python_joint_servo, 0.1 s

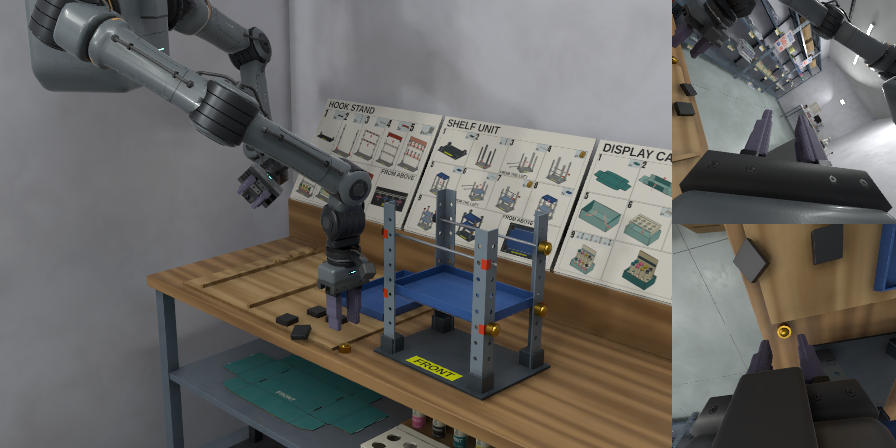R joints 64 13 -105 56 -57 -9 -9, 507 -116 68, 0 3 -100, 61 79 2, 38. L joints 41 65 -111 105 16 49 -100, 252 132 248, 3 -100 0, -70 -2 72, 34. Torso joints 681. Base. Camera 803 -1734 754, -18 94 -28, 98 19 -1
right.servo_j([1.110, 0.231, -1.839, 0.980, -0.997, -0.154, -0.152])
right.gripper.move(0.038)
left.servo_j([0.717, 1.135, -1.940, 1.840, 0.283, 0.863, -1.743])
left.gripper.move(0.034)
torso.move(0.681)
base.move(0.000, 0.000, 0.000)

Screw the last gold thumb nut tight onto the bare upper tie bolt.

right.servo_j([1.085, 0.175, -1.864, 0.886, -0.981, -0.143, -0.192])
